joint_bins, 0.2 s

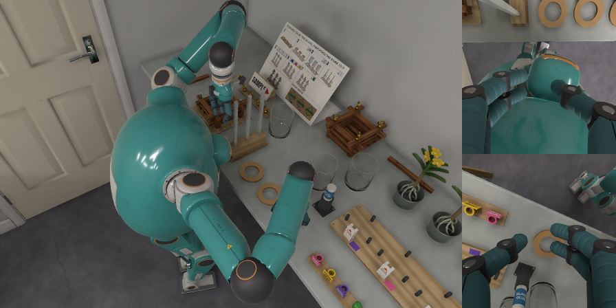R joints 95 102 -68 134 112 -90 -80, 305 -313 206, -1 -1 -100, -70 71 0, 25, tips 0 -22 146, 12 21 147, -12 20 146. L joints 128 49 -53 126 -44 95 39, 182 42 345, 0 -1 -100, 25 -97 0, 26, tips 0 22 146, 12 -21 147, -12 -22 147. Torso joints 474. Base. Camera -4 -778 1178, 16 61 -78, 97 -25 1

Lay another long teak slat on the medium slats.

128 129 128 128 128 128 127 51 128 128 128 128 128 128 128 128 128 128 127 128 128 128 128 128 54 128 128 128 128 128 128 128 128 128 128 133 101 127
